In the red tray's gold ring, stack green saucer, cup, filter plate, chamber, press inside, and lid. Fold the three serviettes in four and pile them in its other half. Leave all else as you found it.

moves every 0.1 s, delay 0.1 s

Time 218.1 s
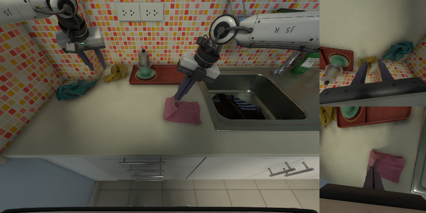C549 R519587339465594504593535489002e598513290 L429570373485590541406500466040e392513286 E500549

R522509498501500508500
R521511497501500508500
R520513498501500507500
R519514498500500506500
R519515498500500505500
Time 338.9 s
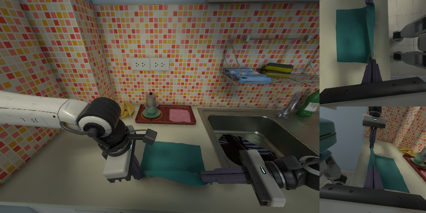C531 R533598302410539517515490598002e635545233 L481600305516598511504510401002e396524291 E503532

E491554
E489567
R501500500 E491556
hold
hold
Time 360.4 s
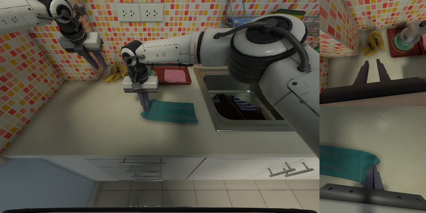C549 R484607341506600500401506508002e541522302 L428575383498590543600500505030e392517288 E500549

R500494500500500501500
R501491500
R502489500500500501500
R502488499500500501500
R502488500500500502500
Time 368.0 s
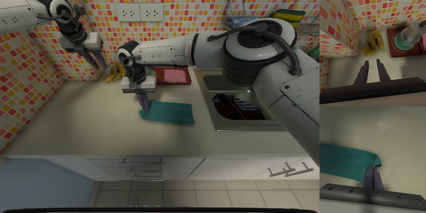C549 R483607341509600499401509508002e538523301 L428575383498590543600500505030e393517288 E500549

R502498500
R503493500500500502500
R503487500
R504483500500500503500
R507482500500500505500
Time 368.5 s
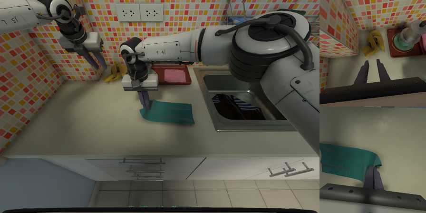C549 R484604340507600500401507508002e541521301 L427575383498590543600500505030e392517288 E500549

R510481500500501506500
R512481499500500506500
R515482498500500507500
R517484498500500508500
R519486499500500508500
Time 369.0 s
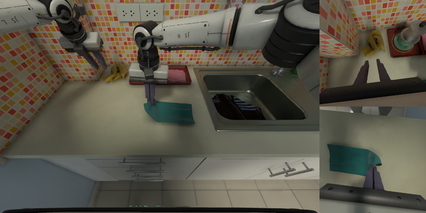C549 R490594340496600501400496508002e556514301 L428575383498590543600500505030e393517288 E500549

R520488498500500508500
R521490498500500509500
R522493498500500509500
R523497498500500509500
R522499498501500510500
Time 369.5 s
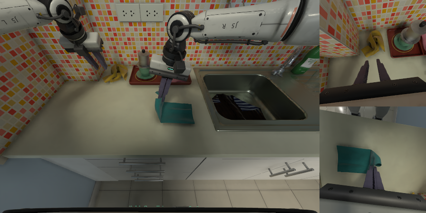C549 R501588339479598502403479508002e578512298 L427575383498590543600500505030e392517288 E500549

R522502498501500510500
R522505498500500509500
R522507499500500509500
R522508498500500509500
R520509498500500508500e526512485
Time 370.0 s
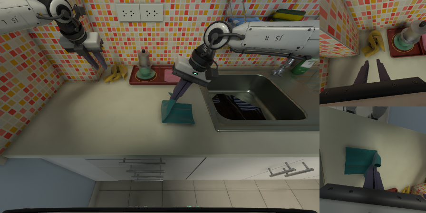C549 R514589338462592503408462508002e599519291 L428575383498590543600500505030e392517288 E500549

R518510498500500507500
R516512499501500506500
R514513499501500505500
R514513499500500504500
R513512499500500504500
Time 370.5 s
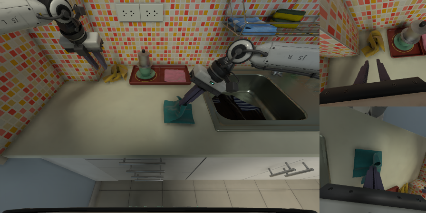C549 R523595337450586505414450508002e611526283 L427575383498590543600500505030e392517288 E500549

R511511499500500504500
R510509499501500503500
R507507500501500502500
R504504500500500502500
R502502500
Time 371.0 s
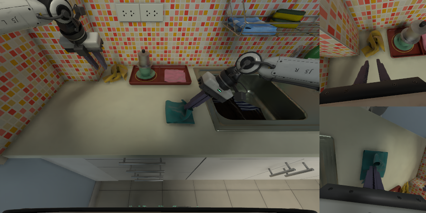C549 R529601337444583505417444507002e616531279 L427575383498590543600500505030e392517288 E500549

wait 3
R500500500
hold
hold
R501500500500500502500
R501500499500500504500
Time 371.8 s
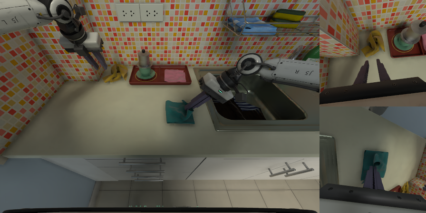C549 R530601336443582505418443507002e617532278 L428575383498590543600500505030e393517288 E500549

R502501499501500507500
R503501499501500509500
R502500499501500508500
R502500499500500505500
R501501499500500503500
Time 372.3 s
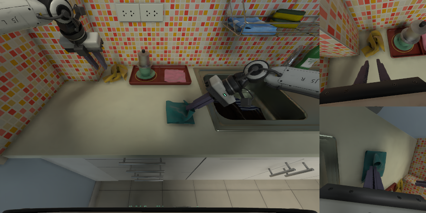C549 R531602336433574506426433506002e620536274 L427575383498590543600500505030e392517288 E500549

hold
R500500500
hold
hold
R500500500500500500515
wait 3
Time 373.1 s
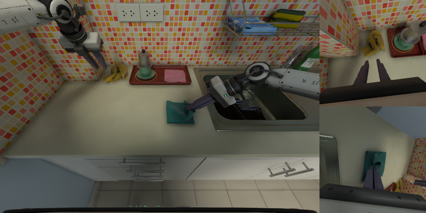C549 R531602336432573506427432506002e621537273 L427575383498590543600500505030e392517288 E500549

hold
hold
hold
hold
hold
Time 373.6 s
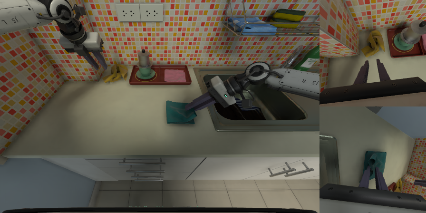C549 R531602336432573506427432506017e621537273 L428575383498590543600500505030e392517288 E500549

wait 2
R501499500
R504499500
R507498499
R510497499
R512495499
R514494499500500499500
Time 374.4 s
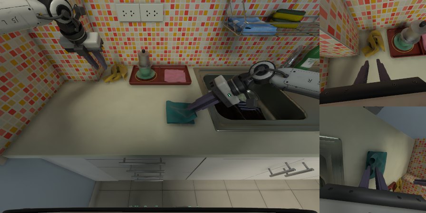C549 R535600336432573506427432506017e622537271 L428575383498590543600500505030e392517288 E500549

R512492499499499496500
R509489500499499494512
R505486500499500491500
R501484500499500488500
R497484501499500486500
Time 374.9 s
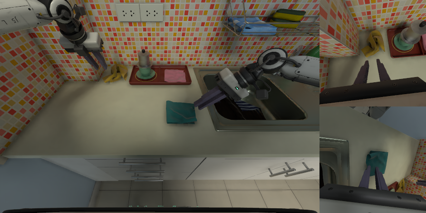C549 R540594335441580505420440507017e623533270 L427575383498590543600500505030e392517288 E500549

R493486501499500486522
R487488501499500487500e479476520
R483491502499500487500
R480493502499500487500
R478495502499500488500
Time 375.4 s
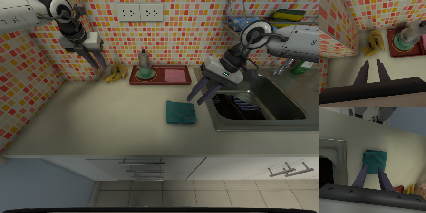C549 R533588336463593503407463508039e613521280 L428575383498590543600500505030e393517288 E500549

R480495502499500490500
R483496501500500491500
R488497500500500494500
R492498501500500496500
hold
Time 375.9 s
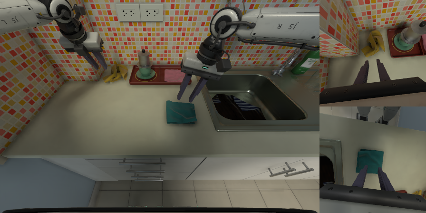C549 R524585337479598502403479509039e599514290 L428575383498590543600500505030e393517288 E500549

R499500500
hold
hold
hold
R497502500500500499500
R494505500500500498500
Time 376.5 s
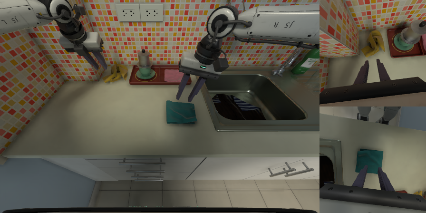C549 R524585337480598502402480508039e597513291 L428575383498590543600500505030e392517288 E500549

R489508500499499496500
R485511500499499494500
R481515499500499493500
R480517499500499492500
R481517499500499492500
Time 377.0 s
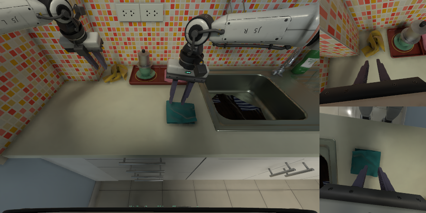C549 R516591337491600500401491507039e587513296 L427575383498590543600500505030e392517288 E500549

R484516499500499494500
R488516500500499496500
R493516500500500497500
R497516500
R499516500
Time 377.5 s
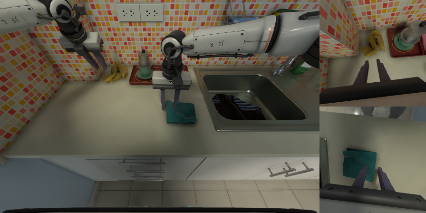C549 R509601336500600500400500506039e573515301 L428575383498590543600500505030e393517288 E500549

R500514500
R500512500
R500508500
R500506500
hold
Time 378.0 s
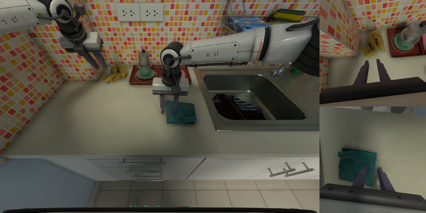C549 R509607336500600500400500506039e572519302 L428575383498590543600500505030e392517288 E500549

hold
hold
R500502500500500500495
hold
hold
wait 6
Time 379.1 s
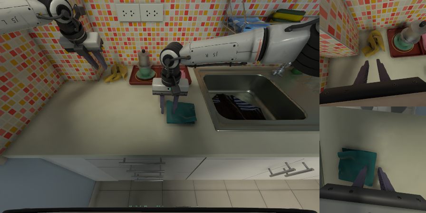C549 R509607337501600500400501506035e572519302 L427575383498590543600500505030e392517288 E500549

hold
R501502500500499501495
R503502500
R504502499500500500495
R505502499
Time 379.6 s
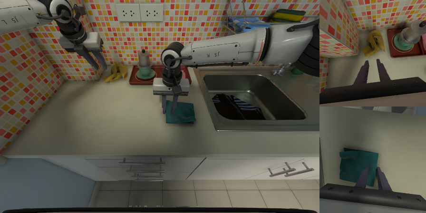C549 R510607337500600500400500505024e573519302 L428575383498590543600500505030e392517288 E500549

R505502500499500500495
R506502500
R505502499500500500495
R505502499500500500500
R505502499500500500495
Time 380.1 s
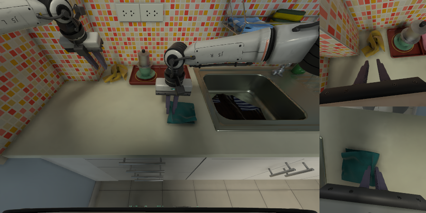C549 R512607336500600500400500505015e575519301 L428575383498590543600500505030e393517288 E500549

R504502500
R503502500499500500497
hold
R501502499500500500497
hold
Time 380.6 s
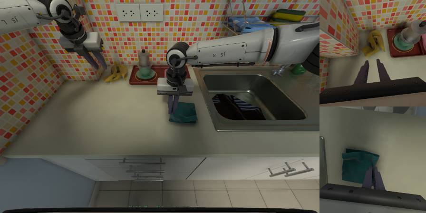C549 R513607337500600500400500505003e576519301 L428575383498590543600500505030e393517288 E500549

hold
hold
R501500500
R501498500
R502494500
R502490499
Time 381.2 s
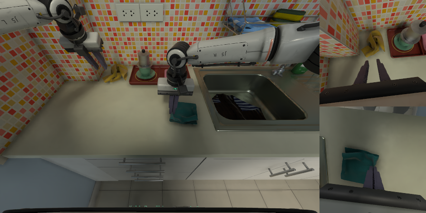C549 R514606336500600500400500505003e576519301 L427575383498590543600500505030e392517288 E500549

R502487499
R503486500
R503488501e502491497
R503490500
R502492500
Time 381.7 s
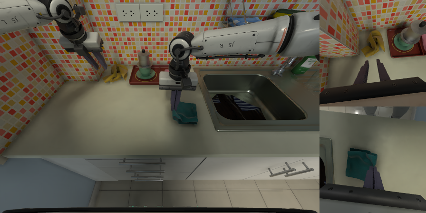C549 R515600336500600500400500505002e578515299 L428575383498590543600500505030e392517288 E500549

R501495500
hold
R500499500
hold
hold
hold
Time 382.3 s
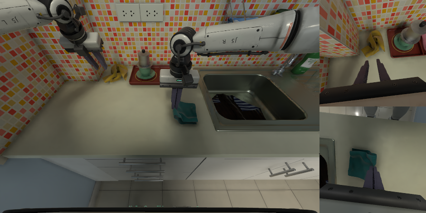C549 R515598336500600500400500505002e578514299 L428575383498590543600500505030e392517288 E500549

hold
hold
R501498500
R502496500
R503493500
R505490500
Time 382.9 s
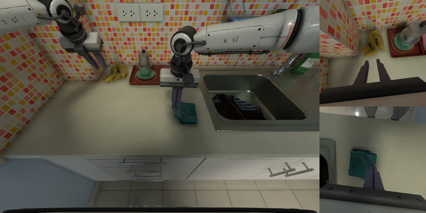C549 R516597336500600500400500505002e579513298 L427575383498590543600500505030e392517288 E500549

R507487501
R508485501
R508484501
R508485500
R507487500
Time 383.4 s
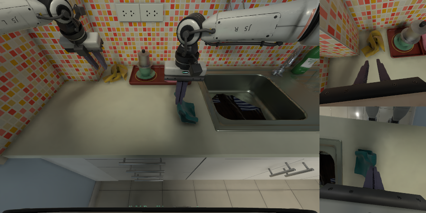C549 R519590337500600500400500505002e582510296 L427575383498590543600500505030e392517288 E500549

R505489501
R504492501
R503495500
hold
R500499500
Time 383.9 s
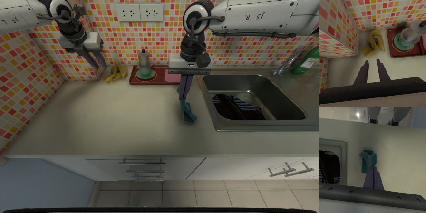C549 R522584337500600500400500505002e584508295 L427575383498590543600500505030e392517288 E500549

hold
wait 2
R501497502501499500500
R501493505502497500500
R501486510503494500500
R502481513504491499500
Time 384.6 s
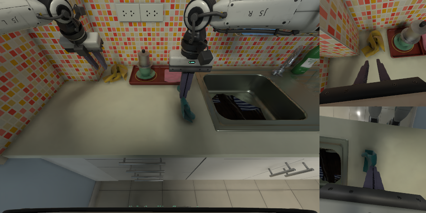C549 R523582338500600502400500502002e584507295 L427575383498590543600500505030e392517288 E500549

R502479516505488499500
R502480518506487499500
R502484519507487497500
R501489519508487496500
R500493518508487496500
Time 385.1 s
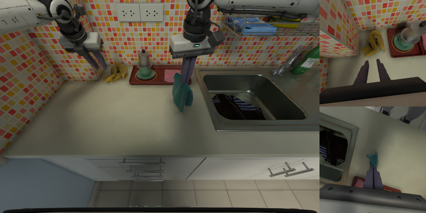C549 R524572348502599513402505479002e583504294 L427575383498590543600500505030e392517288 E500549

R500495518508487496500
R500496519508488496500
R500497519508488496500
R500497518508487496500
R500497518507487496500
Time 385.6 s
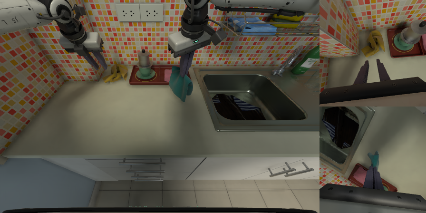C549 R524569358505596529411517458002e581504294 L428575383498590543600500505030e393517288 E500549

R500496518507488496500
R499496518508488496500e500497498
R499496518508487496500
R499496518508487496500
R500496519508488496500
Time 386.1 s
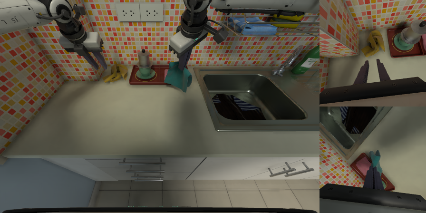C549 R524567368503590543425531441003e581503294 L427575383498590543600500505030e393517288 E500549

R500497519508488495500
R500497520508489494500
R499498521508489493500
R499499522508490492500
R499500523508490492500
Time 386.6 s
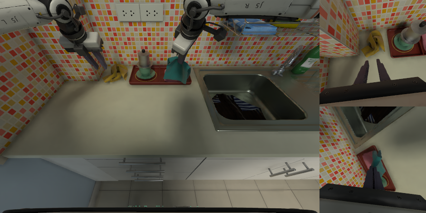C549 R523565379502583556444548432003e581504294 L427575383498590543600500505030e392517288 E500549

R499500523508490492500
R500500523508491491500
R500500524508491491500
R499500524508491491500
R499499523509491492500
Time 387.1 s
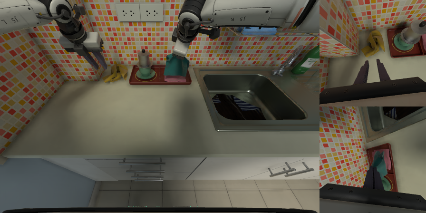C549 R523566393504573568466565432003e577507297 L428575383498590543600500505030e393517288 E500549

R499500523509490492500
R499500523508490491500
R498499523508491491500
R498499520508492492500
R499500517507493494500
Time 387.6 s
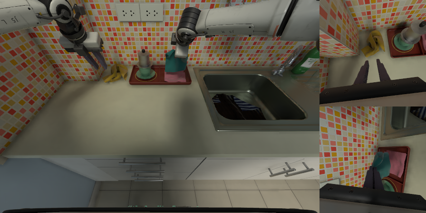C549 R523565405502561579490579440002e573511299 L428575383498590543600500505030e393517288 E500549

R500499513505495495500e495500501
R500500508503497497500e496500501
R499499503
hold
hold
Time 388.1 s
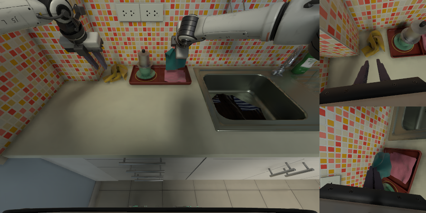C549 R522565410501556583499583444002e572512300 L428575383498590543600500505030e393517288 E500549

R500500500
hold
hold
hold
hold
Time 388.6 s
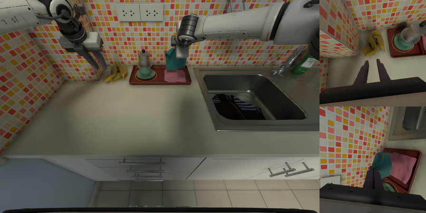C549 R522565410501556583499583444002e572512300 L427575383498590543600500505030e392517288 E500549

hold
hold
R500501504
R500502509502500499500
R499503516504499500500
R498504522505500500500
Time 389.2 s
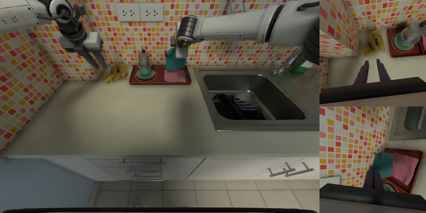C549 R522566413501554584500584446002e570513300 L427575383498590543600500505030e392517288 E500549

R498505525505500500500
R498505524506500500500
R499507519
R499511512502500500500
R499514504500500500500
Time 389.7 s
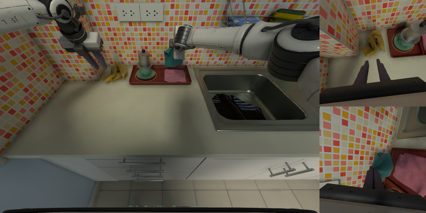C549 R522570425501548588500588452003e562522303 L428575383498590543600500505030e392517288 E500549

R500516496497500500500
R501517489494500500500
R501518485491500500500
R500519483490500500500
R499519481490500500500
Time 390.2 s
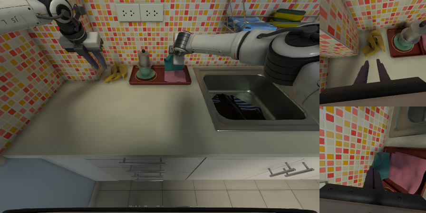C549 R522579420501556583499583444002e562525304 L428575383498590543600500505030e392517288 E500549

R500518481489500500500
R501516480488500500500
R500515479487500500500
R500514479487500500500
R500513479487500500500
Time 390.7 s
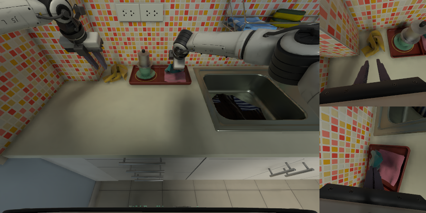C549 R521588409500573569499569427002e565525304 L427575383498590543600500505030e392517288 E500549

R500512480488500500500
R500509485490500500500
R500506491494500500500
R500503496497500500500
hold
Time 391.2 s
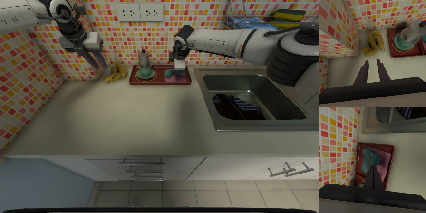C549 R521593401500583555499555417002e565526304 L427575383498590543600500505030e392517288 E500549

hold
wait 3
R500501498
R500501496499500500500
R500502495
R500503493498500500500
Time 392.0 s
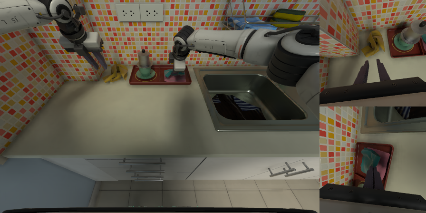C549 R521594400500584554499554416002e565526304 L428575383498590543600500505030e392517288 E500549

R501505493
R500506494498500500500
R500508495
R499508496
R500506498
